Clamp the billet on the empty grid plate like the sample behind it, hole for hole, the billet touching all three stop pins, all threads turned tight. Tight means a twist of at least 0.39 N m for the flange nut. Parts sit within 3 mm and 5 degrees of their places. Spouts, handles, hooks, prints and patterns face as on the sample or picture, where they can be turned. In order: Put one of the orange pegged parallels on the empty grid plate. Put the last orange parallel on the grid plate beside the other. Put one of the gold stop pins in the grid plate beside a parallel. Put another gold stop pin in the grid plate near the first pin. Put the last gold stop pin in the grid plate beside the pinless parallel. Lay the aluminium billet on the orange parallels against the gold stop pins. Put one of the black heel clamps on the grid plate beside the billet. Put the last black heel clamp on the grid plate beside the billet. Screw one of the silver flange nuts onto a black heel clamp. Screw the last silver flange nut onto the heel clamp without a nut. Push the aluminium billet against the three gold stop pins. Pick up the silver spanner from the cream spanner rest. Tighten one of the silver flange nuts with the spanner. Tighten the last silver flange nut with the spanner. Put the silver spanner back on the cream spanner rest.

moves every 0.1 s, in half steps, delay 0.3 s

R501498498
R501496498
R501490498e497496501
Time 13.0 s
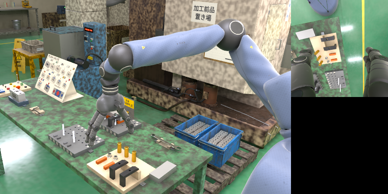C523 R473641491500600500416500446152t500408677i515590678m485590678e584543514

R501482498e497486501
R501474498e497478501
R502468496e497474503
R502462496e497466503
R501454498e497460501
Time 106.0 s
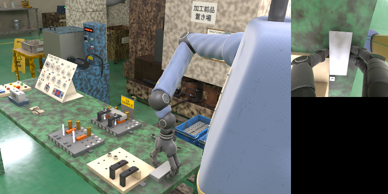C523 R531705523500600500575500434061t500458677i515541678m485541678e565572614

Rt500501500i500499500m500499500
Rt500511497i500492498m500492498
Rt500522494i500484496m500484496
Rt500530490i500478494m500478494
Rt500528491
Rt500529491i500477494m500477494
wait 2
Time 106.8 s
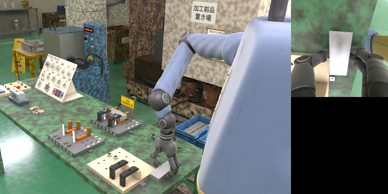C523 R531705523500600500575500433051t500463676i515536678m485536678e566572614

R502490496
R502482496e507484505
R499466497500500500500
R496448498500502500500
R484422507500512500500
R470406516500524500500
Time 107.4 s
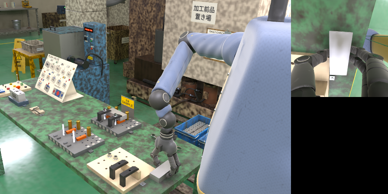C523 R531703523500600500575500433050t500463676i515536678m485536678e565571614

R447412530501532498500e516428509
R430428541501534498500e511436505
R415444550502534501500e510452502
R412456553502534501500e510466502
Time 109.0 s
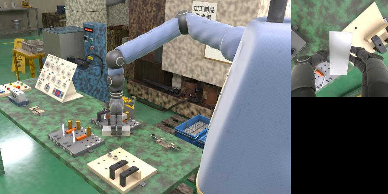C523 R471671560501600500500500400050t500463676i515536678m485536678e557545612

R408494556504532502500e441510474
R408496556502532501500e438514471
R408496556501534503500e436518467
R408500556503534503500e433520464
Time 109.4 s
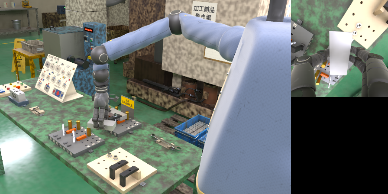C523 R451670572500600500476500403050t500463676i515536678m485536678e547544608

R410508556504532502500e428530460
R411516555504532502500
R420536549504534502500e421544449
R429552542503532503500
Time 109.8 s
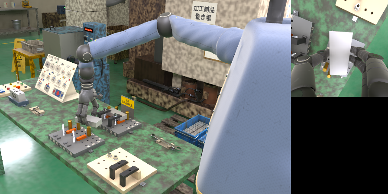C523 R431671584501600499453500412050t500463676i515536678m485536678e534547601

R455564527503524503500
R478566513504516502500
R495552502504508502500
R501532498
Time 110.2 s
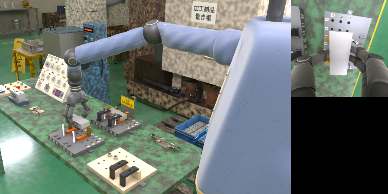C523 R415681595501600499434500425050t500463676i515536678m485536678e519555591

R503512497501500503500
hold
hold
hold
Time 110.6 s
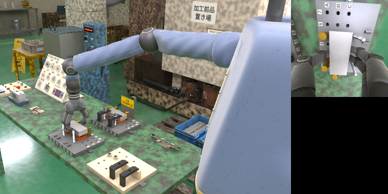C523 R413692596500600500430500428050t500463676i515536678m485536678e514564587

hold
R504500502
R505506504
R505506504
R504502502
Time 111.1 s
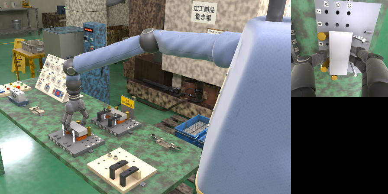C523 R412692596500600500430500428050t500463676i515536678m485536678e515564587

R502498501
R502498501
R501496503
R503494503
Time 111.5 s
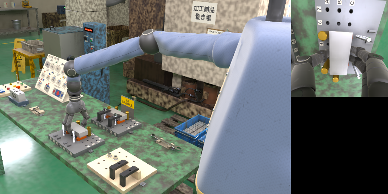C523 R413694597500600500430500428050t500463676i515536678m485536678e515566587

hold
hold
hold
hold
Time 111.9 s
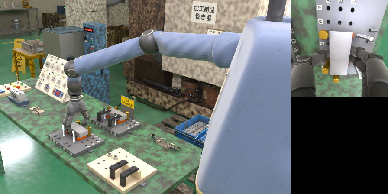C523 R413695598500600500430500428050t500463676i515536678m485536678e515566587

R503498499t500517495i500486497m500486497
Rt500503500i500498500m500497500
Rt500499500i500501500m500501500
Rt500498500i500502500m500502500
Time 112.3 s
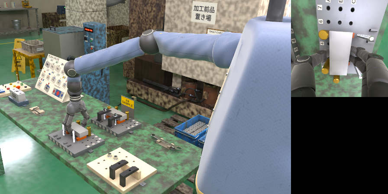C523 R413695598500600500431500428051t500463676i515536678m485536678e515566587

Rt500497500i500503500m500503500
Rt500494500i500505500m500505500
Ri500506500m500505500
Ri500503500m500503500
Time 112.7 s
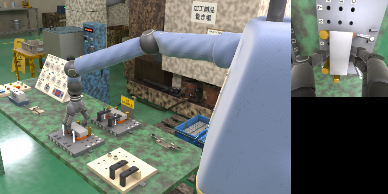C523 R413695598499600500430500428056t500461677i515539678m485539678e515567587

hold
hold
R502492496
R502486496
R501478498
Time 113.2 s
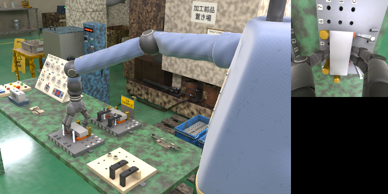C523 R413695599500600500430500428066t500455677i515544678m485543678e515567587

R501470498
R502458494500496500500e494476498
R508444486500490500500
R518434473500482500500t500507500i500493500m500493500
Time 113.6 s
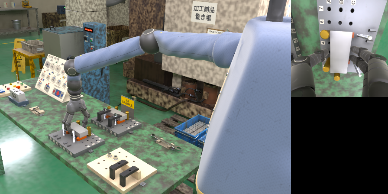C523 R413692599500600500430500428066t500455677i515544678m485543678e515565588

R533438455498472499500t500512500i500488500m500488500
R545446443498466499500t500512500i500488500m500488500
R551458432498462499500t500504500i500497500m500498500
R553470427498462499500t500510497i500493498m500492498
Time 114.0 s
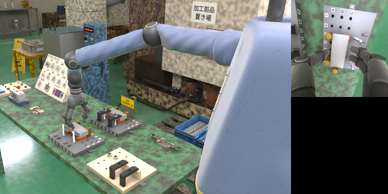C523 R415681595499600500437500422059t500459677i515540678m485540678e518558591

R556478421498460499500t500505500i500495500m500495500e526476515
R556486421499460497500t500509497i500492498m500492498
R558490422497460497500t500499501i500500501m500500501
R556490421496462498500t500504500i500497500m500497500
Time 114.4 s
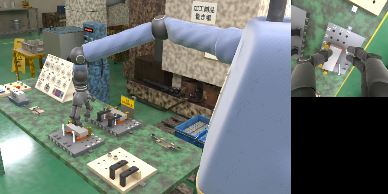C523 R426674581499600500461499408037t500470675i515531677m485530677e527550597

R558496422496462498500t500511497i500491498m500491498
R558500422498460499500t500498501i500500501m500501500e510492506
R558502422498460499500i500503501m500503501
R556502421498462499500
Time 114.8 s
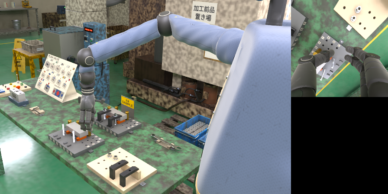C523 R438672566499600499488499401029t500475675i515526678m485526678e533546600

R556506421497462497500
R555506423498460499500
R556508421498460499500e496500498
R557510424498462499500e491500494
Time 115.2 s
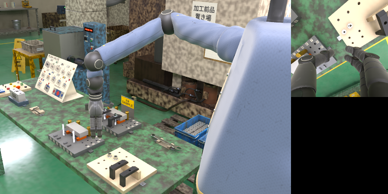C523 R450673550500600499516499401032t500472676i515527678m485526678e536544602

R555510423497462497500
R555514423497462497500
R555516423498460499500
R555520427498462499500e477514487
